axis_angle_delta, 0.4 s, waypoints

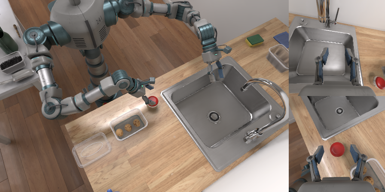R 491 128 115, 29 57 -77, 89 -45 0, 77. L 606 420 201, 79 -10 -60, 0 -99 16, 50. Base. Camera 852 -152 991, -39 25 -89, 52 85 1

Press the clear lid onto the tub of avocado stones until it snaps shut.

right position: 0.3 0.5 -5.6
base: 0.0 0.0 0.0
